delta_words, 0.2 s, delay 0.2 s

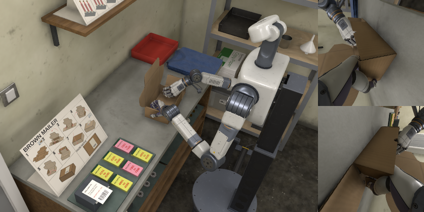R 118 1320 1488, -66 62 42, -48 8 -87, 0, tips 14 42 122, 20 55 125, 5 55 124, -12 54 121, -27 55 109. L 30 1305 1288, -71 67 21, -32 -5 -94, 28, tips 16 -30 123, 21 -72 125, 4 -72 124, -12 -70 121, -27 -72 109. Base. Camera 1346, 4 69 72, 100 -5 0

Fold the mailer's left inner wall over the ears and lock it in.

R left 1 down 7 away 1 tipaway 1 tipleft 1 open 1t500516492i500488495m499496498r500500500l500500500 L left 4 down 8 near 3 ccw 1 tipleft 2 close 19t501489497i500511498m500507499r500505500l500506500 B500500500
